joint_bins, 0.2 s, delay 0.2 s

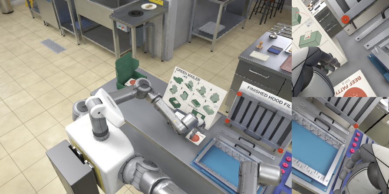R joints 49 117 -60 121 96 -48 25, 470 -565 222, -21 0 -98, 98 0 -21, 11, tips 16 31 122, 18 70 124, 7 47 80, -11 43 71. L joints 85 15 -94 89 46 -77 107, 661 -131 63, 1 2 -100, -100 -7 -1, 104, tips 8 14 131, 25 -116 133, 7 -116 134, -11 -117 130. Torso joints 750. Base. Camera -224 -568 1245, 51 53 -68, 72 -70 -1

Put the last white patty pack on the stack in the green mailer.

128 128 128 128 128 128 128 27 128 128 128 128 128 128 128 128 128 128 128 128 122 124 125 122 122 132 129 255 128 128 128 128 128 128 128 128 128 128 128 128 128 128 128 128
